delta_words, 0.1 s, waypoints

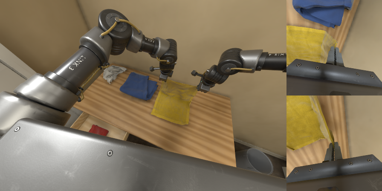R 379 509 412, 16 91 38, 35 -41 84, 4. L 156 509 497, 16 91 37, 35 -41 84, 3. Base. Head 12 56. Camera 1534, 0 83 56, 100 0 0

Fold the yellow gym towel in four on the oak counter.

R left 7 down 10 near 20 tipaway 1 tipright 1 close 4 L left 10 down 10 near 27 tipaway 1 cw 1 close 2 B500500500 E500499
